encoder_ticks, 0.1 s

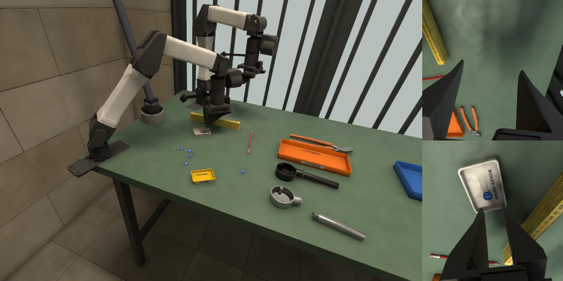R joints 60 40 68 69 90 13, 254 60 843, 3 4 -100, -74 67 1, 25. L joints 2 -4 99 84 90 0, 270 291 960, 0 0 -100, 5 100 0, 75. Camera 678 -583 1272, -44 71 -55, 83 55 6
2735,2500,2827,2834,3075,2194,25,2075,2008,3175,3006,3071,2042,75

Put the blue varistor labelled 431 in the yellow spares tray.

2735,2500,2866,2811,3075,2189,25,2075,2008,3175,3006,3071,2042,75
